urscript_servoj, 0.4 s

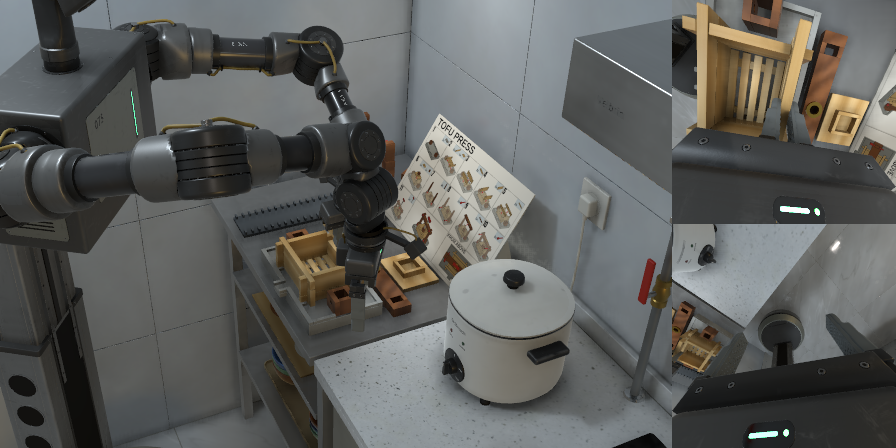R joints 111 13 -119 74 -73 26 150, 616 -177 373, 0 0 -100, 0 -100 0, 110. L joints 84 30 -120 89 -72 -3 -85, 482 330 126, -15 21 -97, 82 58 0, 11. Torso joints 923. Base. Camera 791 -1318 1316, -16 81 -56, 98 19 0
servoj([1.9417, 0.2340, -2.0767, 1.2975, -1.2662, 0.4577, 2.6127]) # right
rq_move(0) # right
servoj([1.4723, 0.5281, -2.0915, 1.5491, -1.2587, -0.0557, -1.4852]) # left
rq_move(230) # left
set_torso([0.923])
set_base([0.000, 0.000, 0.0000])

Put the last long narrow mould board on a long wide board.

servoj([1.4581, 0.5232, -2.0957, 1.5278, -1.2466, -0.0595, -1.4983]) # left
rq_move(255) # left
set_base([0.000, 0.000, 0.0002])
